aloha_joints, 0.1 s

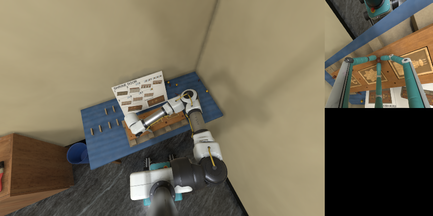R joints 80 7 -109 115 73 -93 68, 379 54 83, 7 -27 -96, 72 68 -14, 17, tips 0 -16 200, 11 6 198, -14 8 200. Torso joints 452. Base. Camera 41 -12 1155, 43 -6 -90, -13 -99 0
[1.389, 0.121, -1.911, 2.015, 1.279, -1.619, 1.181, 0.10, 0.000, -0.016, 0.200, 0.011, 0.006, 0.198, -0.014, 0.008, 0.200, 0.452, 0.000, 0.000, 0.000]

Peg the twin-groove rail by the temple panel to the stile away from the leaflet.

[1.389, 0.124, -1.910, 2.018, 1.277, -1.616, 1.181, 0.12, 0.000, -0.017, 0.200, 0.015, 0.008, 0.199, -0.014, 0.008, 0.200, 0.452, 0.000, 0.000, 0.000]
